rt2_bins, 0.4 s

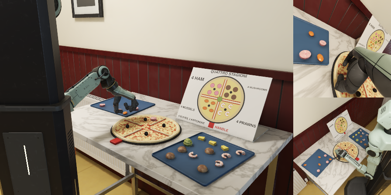R 373 -264 906, 0 -1 -100, 36 -93 0, 19, tips 22 30 129, 23 83 130, 8 53 90, -13 48 80. Base. Camera -917 -423 1390, 96 4 -29, 3 -100 -1

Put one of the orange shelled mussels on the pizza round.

0 185 139 118 129 129 58 212 128 128 128 128 128 128 128 128 128 128 128 128 128 128 128
